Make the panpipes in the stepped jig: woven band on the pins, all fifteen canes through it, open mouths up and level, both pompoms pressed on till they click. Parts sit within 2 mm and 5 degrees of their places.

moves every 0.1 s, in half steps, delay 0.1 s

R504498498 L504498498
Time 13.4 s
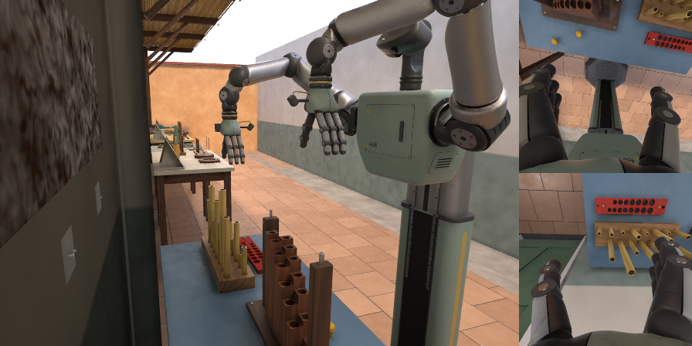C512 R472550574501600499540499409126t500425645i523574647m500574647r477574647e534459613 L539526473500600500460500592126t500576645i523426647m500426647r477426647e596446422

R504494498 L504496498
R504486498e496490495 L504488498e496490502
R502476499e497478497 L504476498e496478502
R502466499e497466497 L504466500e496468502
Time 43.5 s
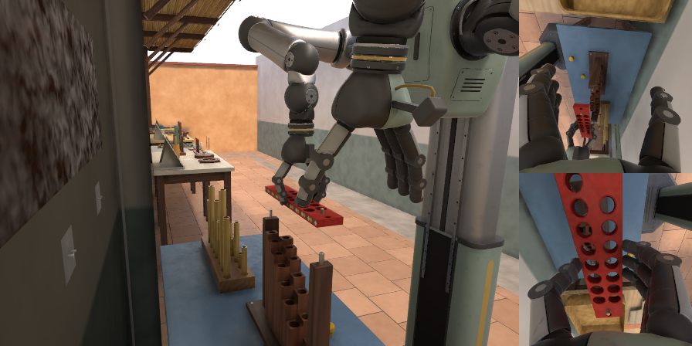C512 R525554442502600500595498531054t500458645i523529646m500529647r477530647e499450504 L532526355495599516405501470126t500576645i523426647m500426647r477426647e607438332

R481516452
R490522478
R496524495
R499514503
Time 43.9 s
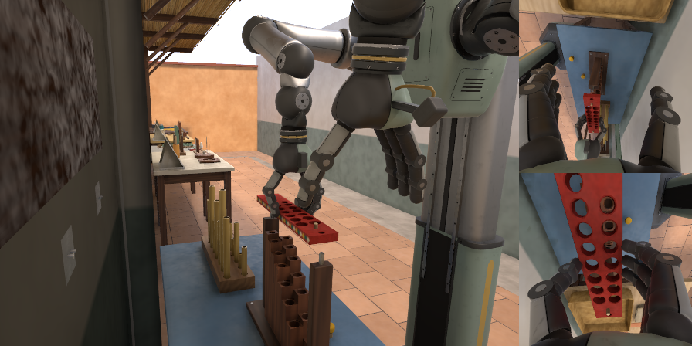C512 R520557430502600500595498532054t500458645i523529646m500529647r477530647e501453495 L532526355496599517405501469126t500576645i523426647m500426647r477426647e607438332

R502504504
hold
R503498503
hold
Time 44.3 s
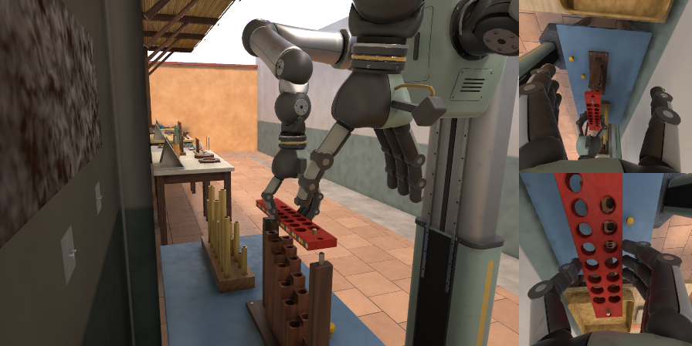C512 R520560430502600500595499531054t500458645i523529646m500529647r477530647e501455495 L532526355495599516405501470126t500576645i523426647m500426647r477426647e607438332

hold
hold
R501498506
hold
hold
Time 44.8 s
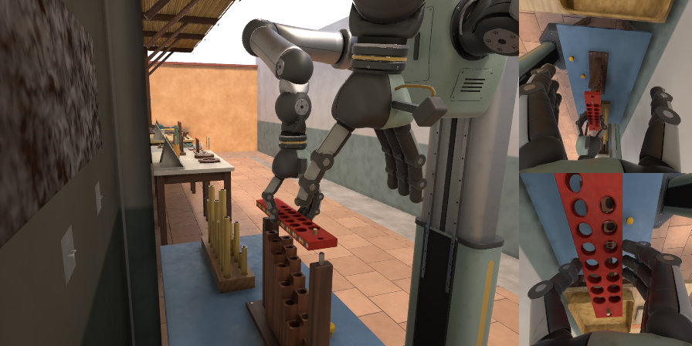C512 R520560430502600500595499531054t500458645i523529646m500529647r477530647e501455495 L532526355495599517405501469126t500576645i523426647m500426647r477426647e607438332

hold
R505500502
R508504503
R510506502503502501500
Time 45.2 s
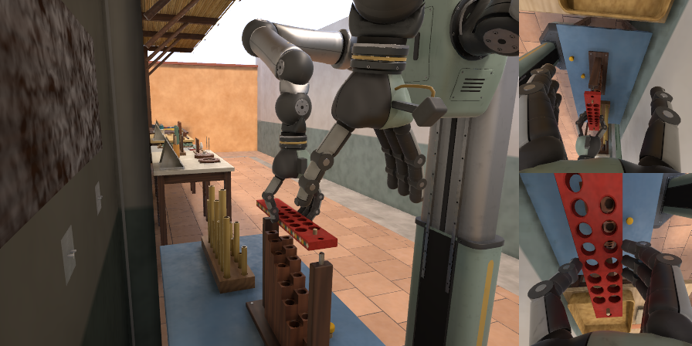C512 R520560430502600500595499531054t500458645i523529646m500529647r477530647e501455495 L532526355496599517405501470126t500576645i523426647m500426647r477426647e607438332

R508506503
hold
hold
hold
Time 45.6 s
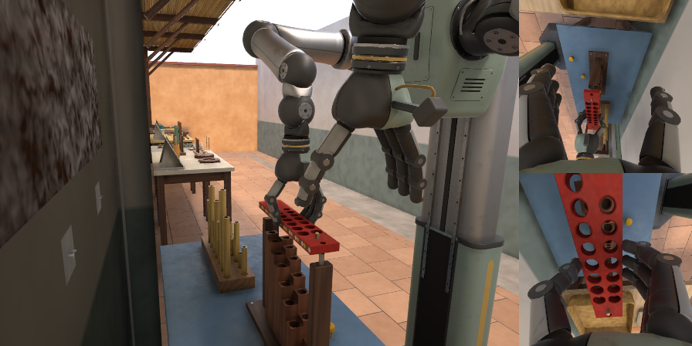C512 R521561430501600501595499531054t500458645i523529646m500529647r477530647e502456494 L532526355495599517405501469126t500576645i523426647m500426647r477426647e607438332

R502498504
R502498504497500499500
R502502504
R502504504
R502506504
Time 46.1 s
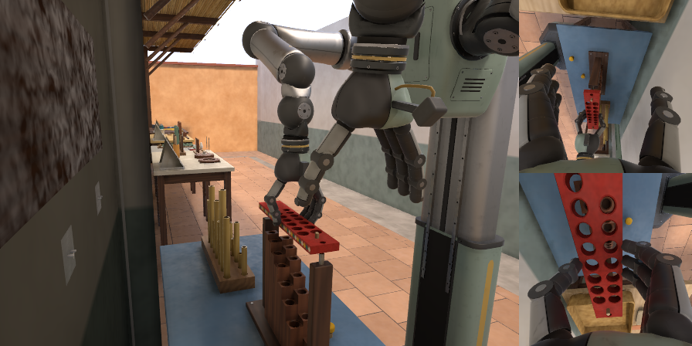C512 R521562431502600500595498531054t500458645i523529646m500529647r477530647e501456495 L532526355496599516405501470126t500576645i523426647m500426647r477426647e607438332

R503508503
R503508503
R501508502
R501508502
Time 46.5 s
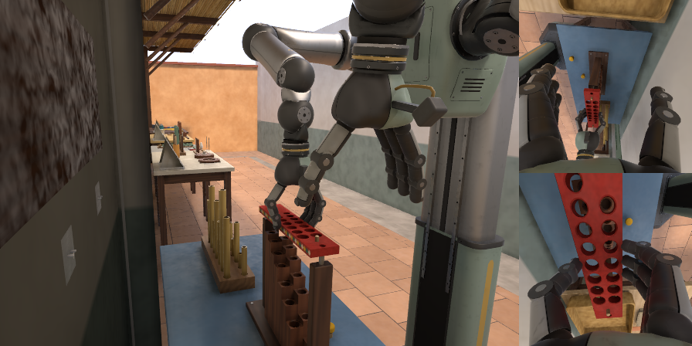C512 R521564431502600500595498531054t500458645i523529646m500529647r477530647e502458494 L532526355496599517405501470126t500576645i523426647m500426647r477426647e607438332

R502510504
R502510504
R502510504
R502508504
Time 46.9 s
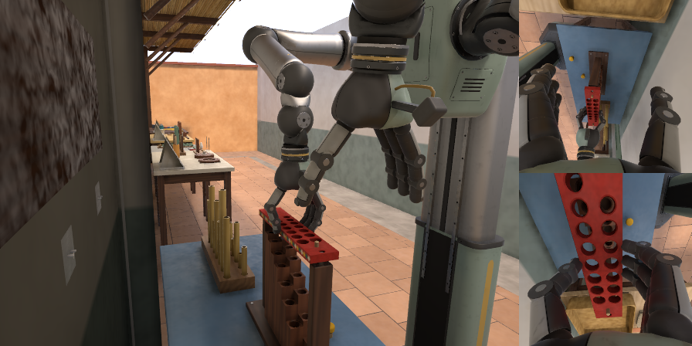C512 R521566431502600500595498531054t500458645i523529646m500529647r477530647e502459494 L532526355496599516405501470126t500576645i523426647m500426647r477426647e607438332

R502506504
R502506504
hold
hold
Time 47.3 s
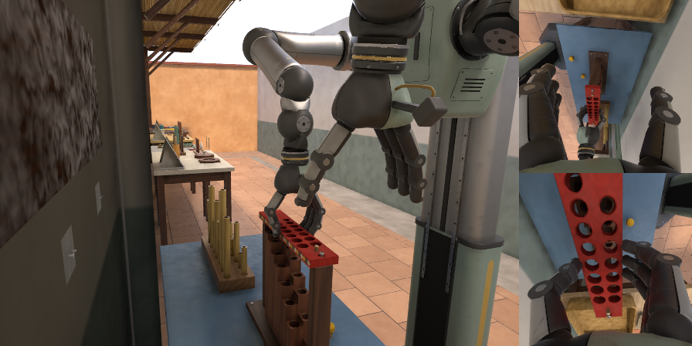C512 R521568431502600500595498531054t500458645i523529646m500529647r477530647e502461494 L532526355495599517405501469126t500576645i523426647m500426647r477426647e607438332

hold
Rt500515498i500495499m500491498r500495499
Rt500507502i500508503m500501502r500506502
Rt500490504i500537502m500514503r500536501
R503500503t500474502i500555494m500534502r500554494
Rt500468499i500561481m500537499r500561482
Rt500475497r500535486
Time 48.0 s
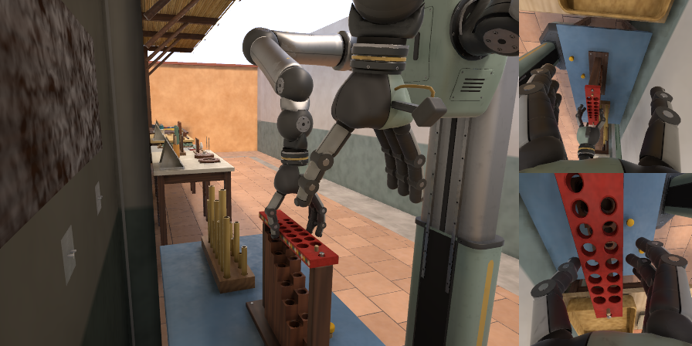C512 R521568431502600500595498531076t500450648i523561650m500543650r477560649e502461494 L532526355496599516405501470126t500576645i523426647m500426647r477426647e607438332

Rm500516497r500517489
Rt500493498i500508493m500508498r500510492
hold
R501496502t500501499m500498499
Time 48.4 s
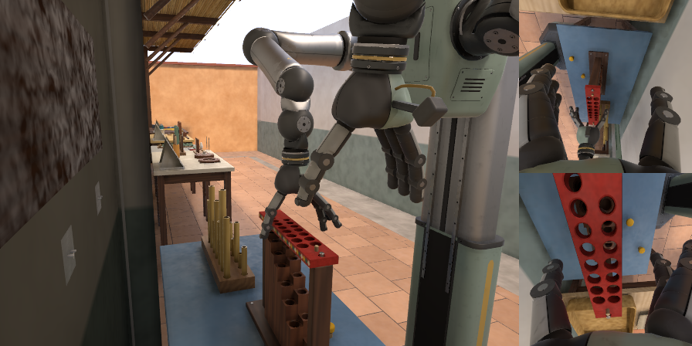C512 R521568431502600500595498531126t500426646i523601631m500573647r477600632e502461494 L532526355495599517405501470126t500576645i523426647m500426647r477426647e607438332

R501484502t500506500m500494500
R502466504t500509500m500491500
R502444504t500510500m500490500e500460504
R499432507t500510499m500490499
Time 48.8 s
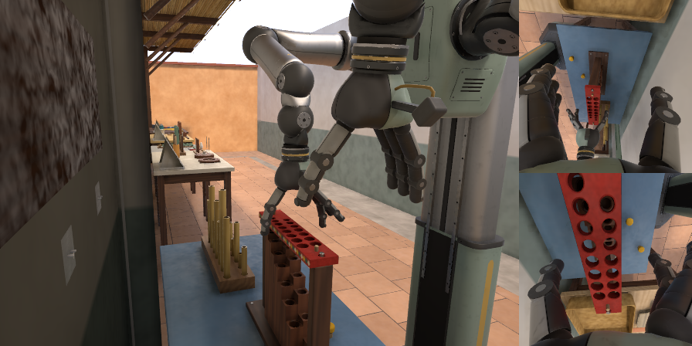C512 R521565431502600500595498531119t500431646i523602629m500567647r477603629e502459494 L532526355496599517405501470126t500576645i523426647m500426647r477426647e607438332

R493440518t500508499m500490499
R480458535t500506499m500490499
R464480557t500506500m500489500
R453494577t500506500m500489501
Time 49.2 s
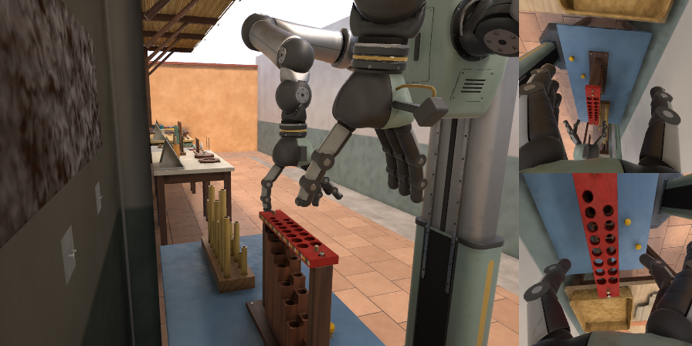C512 R519553434502600500595499531096t500441645i523602629m500555646r477603629e500450500 L532526355495599517405501470126t500576645i523426647m500426647r477426647e607438332

R448500586t500508500m500488501
R446500590t500509500m500488500
R446500590t500509500m500488500e493488584
R446498590t500509500m500489500
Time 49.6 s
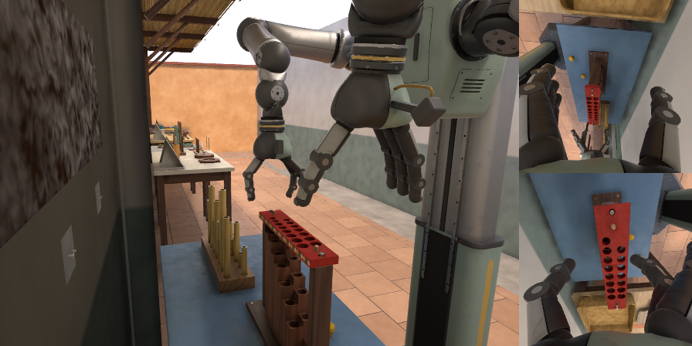C512 R507552451502600500595498531076t500448645i523602629m500541647r477603629e496449518 L532526356496599517405501470126t500576645i523426647m500426647r477426647e607438332

R446498590501498502500t500509500m500495500
R446500590t500509500m500495500
R446498590t500509500m500496500
R445498592t500509500e514492570
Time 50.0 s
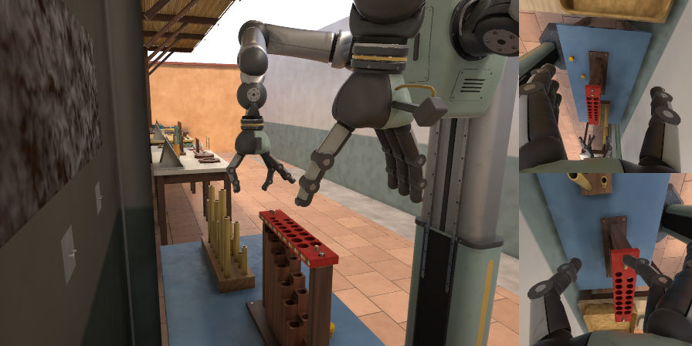C512 R495553470501600500595499532057t500457645i523602629m500532647r477603629e497447537 L532526355495599517405501469126t500576645i523426647m500426647r477426647e607438332

R445500592t500510500
R446498590t500505499i500500501m500490498r500498501
R447498587t500501500i500501500m500499500r500499500
R451502581t500502500m500501500
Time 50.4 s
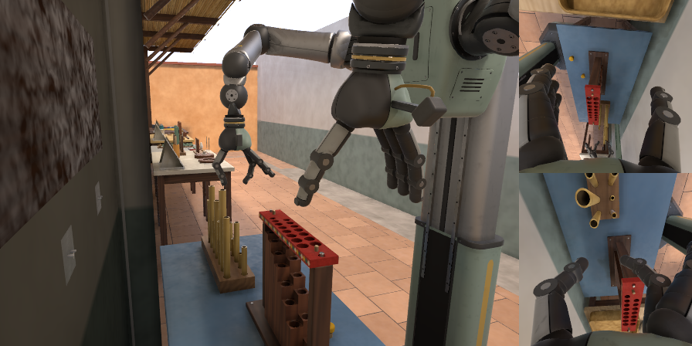C512 R482552489502600500595499531043t500467645i523602629m500527647r477602629e500446553 L532526355495599517405501470126t500576645i523426647m500426647r477426647e607438332

R461514565t500503500r500502499
R473524547r500501500
R486528524
R497524508r500499501
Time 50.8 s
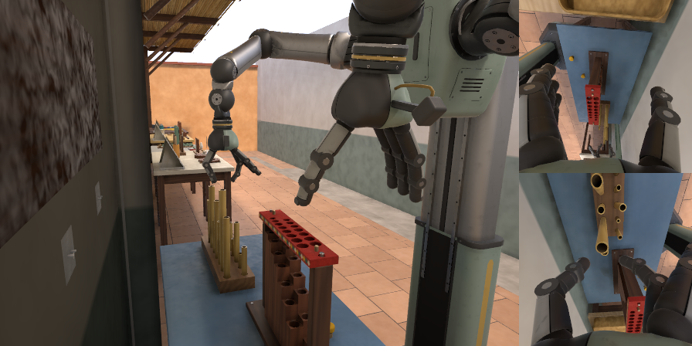C512 R473555503502600500595498532041t500469645i523603629m500527647r477603628e503448561 L532526356495599516405501470126t500576645i523426647m500426647r477426647e607438332

R503512501e496500491
hold
hold
hold
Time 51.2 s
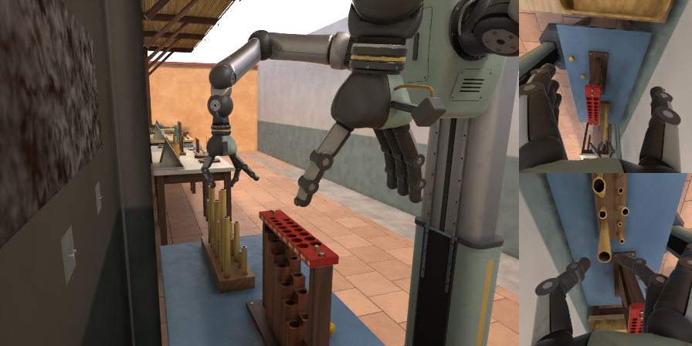C512 R472559504501600500595499531040t500470645i523603629m500528647r477603629e503449561 L532526355496599516405501470126t500576645i523426647m500426647r477426647e607438332

hold
hold
hold
R502500499
hold
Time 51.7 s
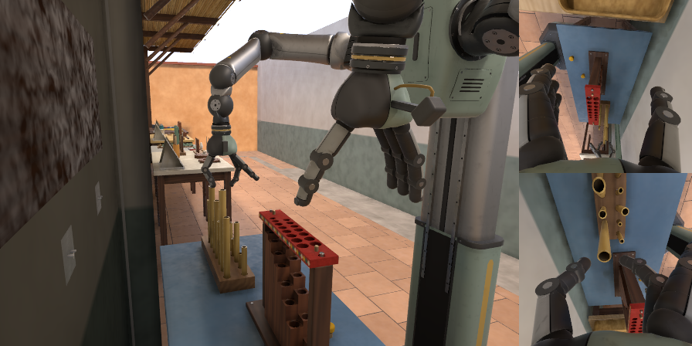C512 R472559504501600500595499531040t500470645i523603629m500528647r477603629e503448561 L532526356496599516405501470126t500576645i523426647m500426647r477426647e607438332

hold
hold
R501510502498498501500t500503500m500498500
R499524503t500506500m500494500
R500530504t500509500m500491500
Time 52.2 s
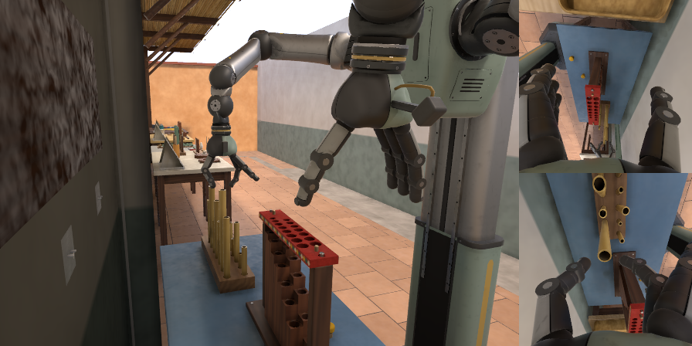C512 R472560504501600499595499532040t500470645i523603629m500528647r477603629e502449561 L532526356496599516405501470126t500576645i523426647m500426647r477426647e607438332

R501526502t500511500m500490500
R503516501t500503499i500499501m500496499
R503504501t500501500i500500499m500499500
Rt500501500
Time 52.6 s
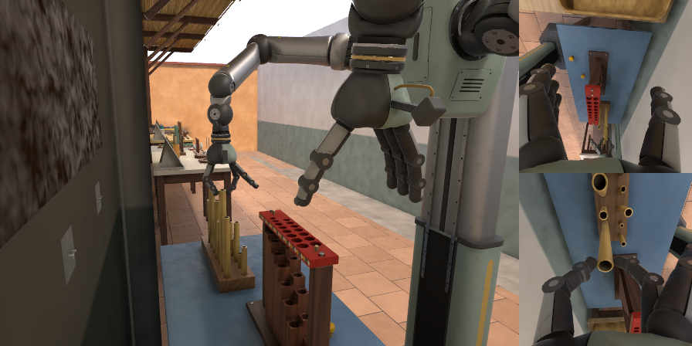C512 R472565504501600499595499532022t500479645i523603629m500518647r477603629e502452560 L532526356496599516405501469126t500576645i523426647m500426647r477426647e607438332

Rt500504499i500500499m500495499
Rt500506498i500498502m500491497r500496503
R503496501i500497503r500493506
R503486501i500496503m500493498r500492506
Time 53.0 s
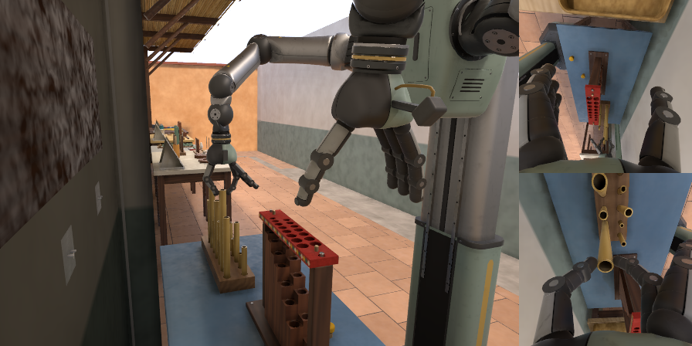C512 R472565504501600499595499532020t500480645i523598633m500517646r477602630e502452560 L532526356495599516405501470126t500576645i523426647m500426647r477426647e607438332

R503470501t500505499i500495503r500495504
R501444502i500496503
R500420500i500494504
R498408496i500493504r500499500
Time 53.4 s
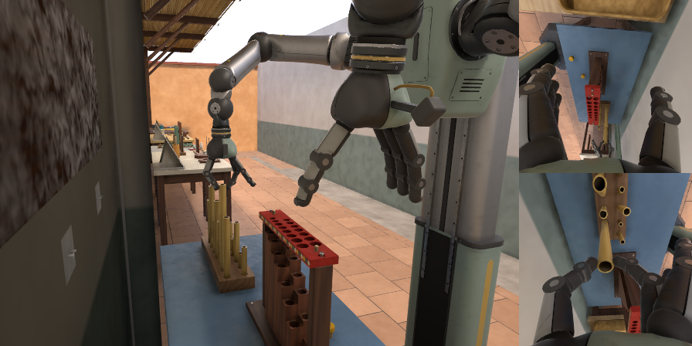C512 R472559504501600499595499532019t500480644i523593637m500517646r477592638e503449561 L532526356496599516405501470126t500576645i523426647m500426647r477426647e607438332

R491408491i500496503r500499500e506454493
R483414481i500496502e500454476
R479420472r500496502e495458465
R480422459i500499500r500494504
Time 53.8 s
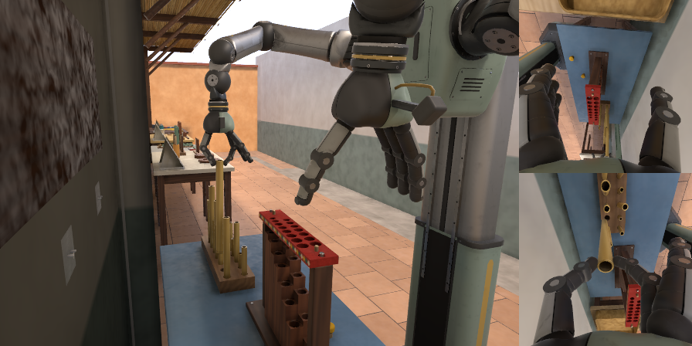C512 R470540502501600499595500532019t500481645i523588641m500517646r477590638e505439561 L532526356495599516405501470126t500576645i523426647m500426647r477426647e607438332

R485422447i500498501r500493504
R502426445i500497501e497454444
R514422443e506440445
R533422446e515436454
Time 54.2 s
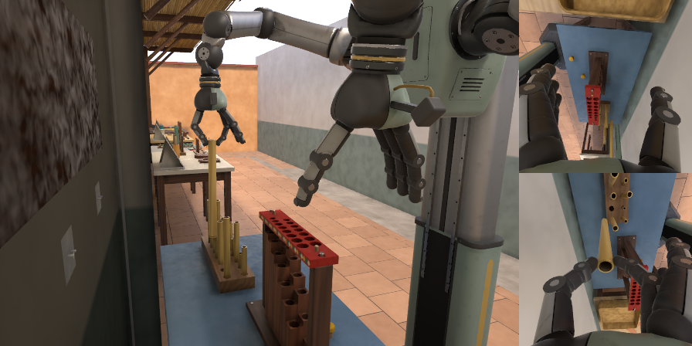C512 R466523491501600499595499532019t500481645i523584642m500517646r477584642e504430552 L532526355496599516405501470126t500576645i523426647m500426647r477426647e607438332

R550424454e520440465
R562426462e523446479
R569424467e532440484
R572426475e534444487
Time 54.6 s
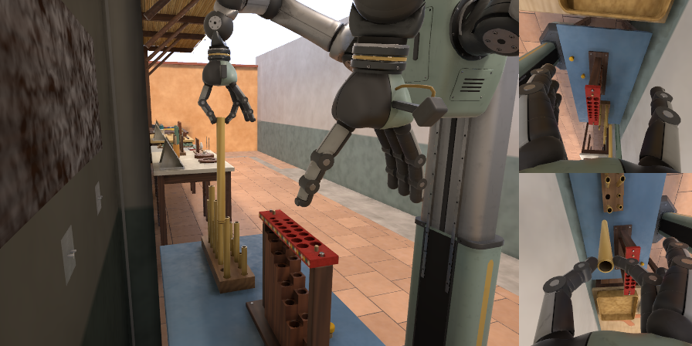C512 R476507480501600500595500532019t500481645i523582643m500517646r477583643e509417546 L532526355496599517405501470126t500576645i523426647m500426647r477426647e607438332

R573428477e538444487
R573440472e536448482
R571454462e524462476
R566474451e509480465
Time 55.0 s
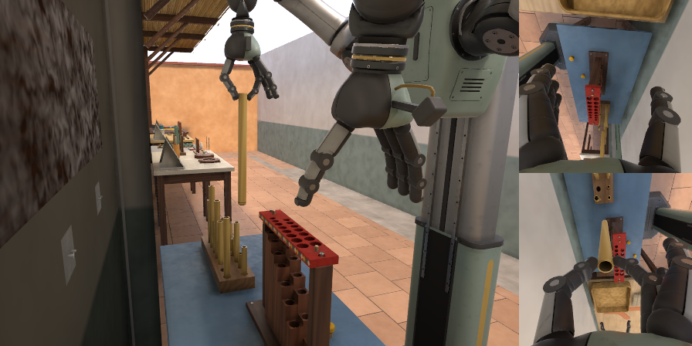C512 R491492474500600500595500532019t500481645i523582643m500517646r477583643e518404544 L532526356496599516405501470126t500576645i523426647m500426647r477426647e607438332

R560492438e498492451
R551502427e493496435
R544502417e494498422
R540502408e498500411
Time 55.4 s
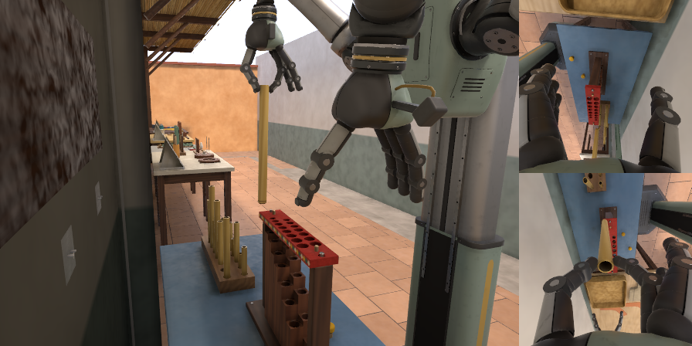C512 R505489461501600500595499532019t500481645i523582643m500517646r477583643e519401534 L532526355496599516405501469126t500576645i523426647m500426647r477426647e607438332

R539502404
R536500403
R534502404
R532502405
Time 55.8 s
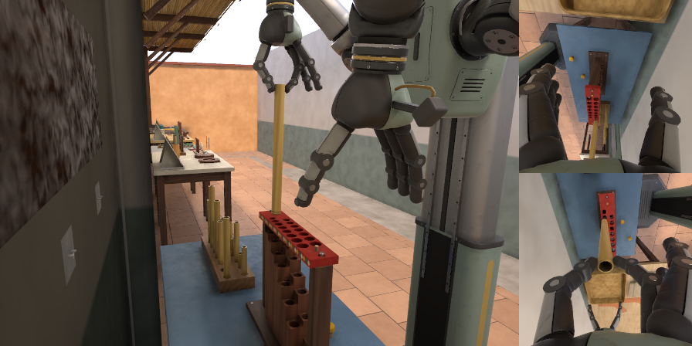C512 R513490439501600500595499532019t500481645i523582643m500517646r477583643e520401514 L532526355496599516405501469126t500576645i523426647m500426647r477426647e607438332

R530500410
R530500419
R527500431
R520500447e529506441
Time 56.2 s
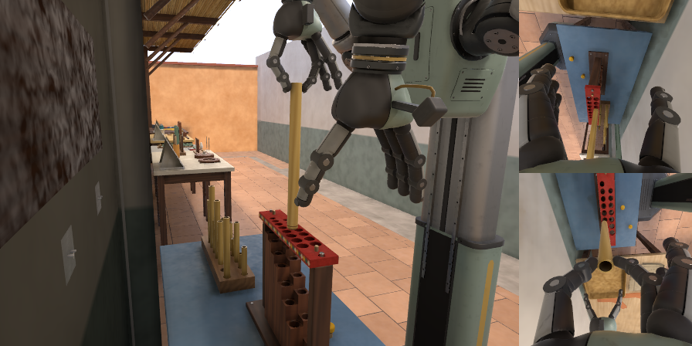C512 R519490419501600500595499532019t500481645i523582643m500517646r477583643e525403495 L532526355496599516405501470126t500576645i523426647m500426647r477426647e607438332

R514498463
R508496479
R505498491
hold
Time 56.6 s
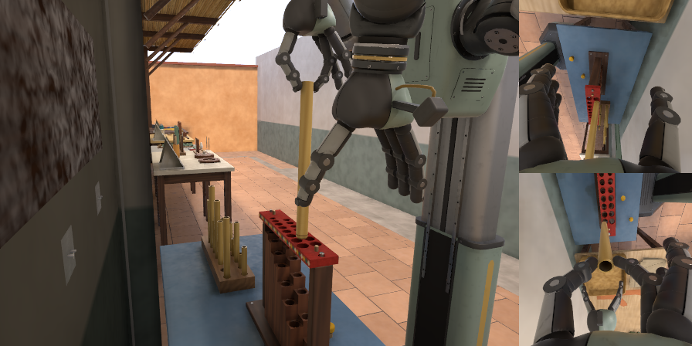C512 R523490409501600500595499532019t500481645i523582643m500517646r477583643e530404486 L532526355495599516405501469126t500576645i523426647m500426647r477426647e607438332

hold
hold
R503498503
hold
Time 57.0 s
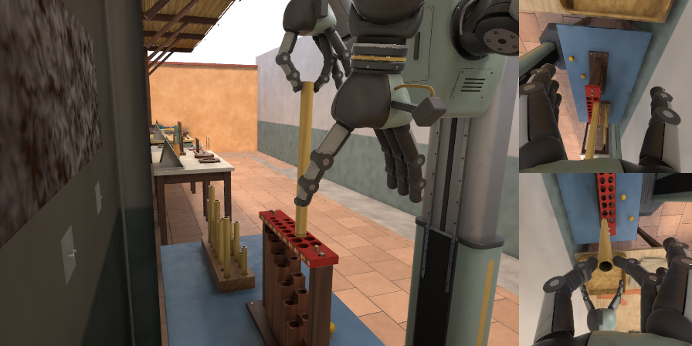C512 R523490409501600500595499532019t500481645i523582643m500517646r477583643e530404486 L532526355496599516405501470126t500576645i523426647m500426647r477426647e607438332

hold
R502498505
hold
R502498505
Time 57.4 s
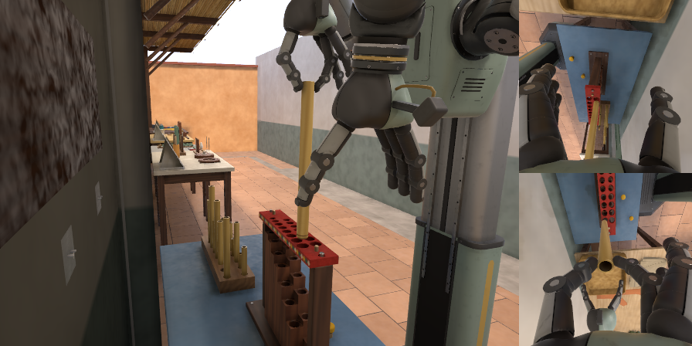C512 R523490409501600500595500532019t500481645i523582643m500517646r477583643e530404486 L532526355495599517405501469126t500576645i523426647m500426647r477426647e607438332

hold
hold
R502502504
R502508505501500497500
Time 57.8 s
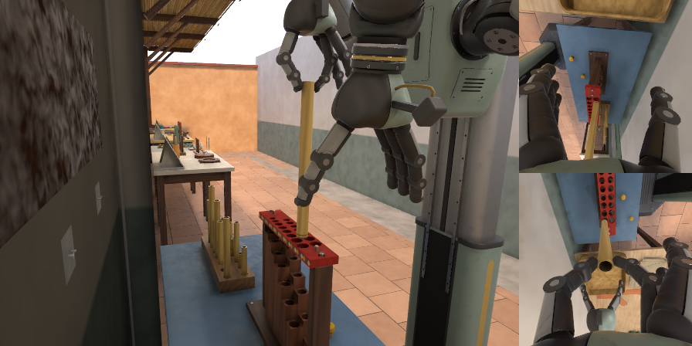C512 R523490409501600500595500532019t500481645i523582643m500517646r477583643e530404486 L532526355496599516405501470126t500576645i523426647m500426647r477426647e607438332

R502510505
R502508504
R502508504
R502508505
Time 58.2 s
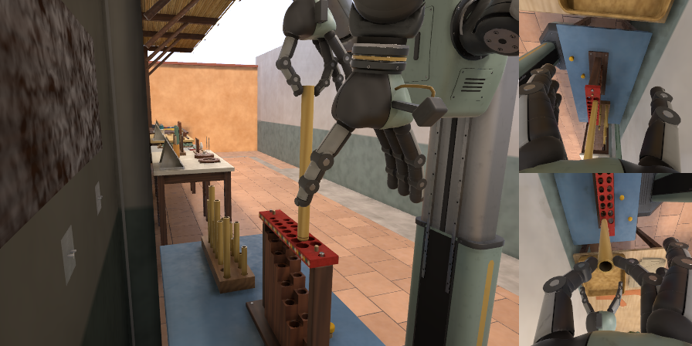C512 R523492409502600500595498532019t500481645i523582643m500517646r477583643e529405485 L532526355496599517405501469126t500576645i523426647m500426647r477426647e607438332

R502506505
hold
hold
hold
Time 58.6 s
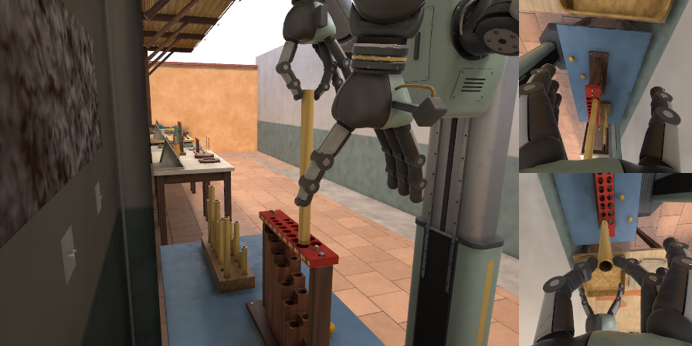C512 R523494409502600500595498532019t500481645i523582643m500517646r477583643e528406485 L532526355496599516405501470126t500576645i523426647m500426647r477426647e607438332

hold
R500500504
R500502504
hold
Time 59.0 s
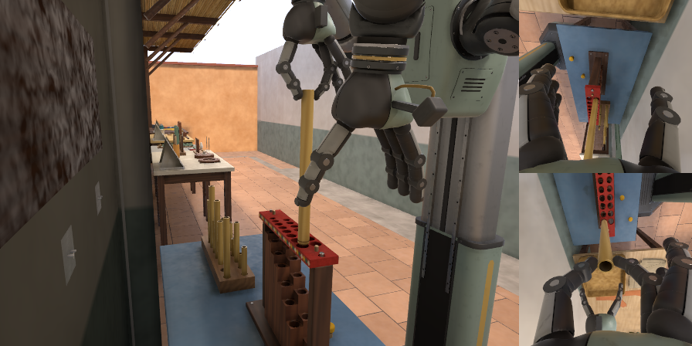C512 R523494409502600500595498532019t500481645i523582643m500517646r477583643e528406485 L532526355495599517405501470126t500576645i523426647m500426647r477426647e607438332

R502502504
R502502504
R502504504
R502508504
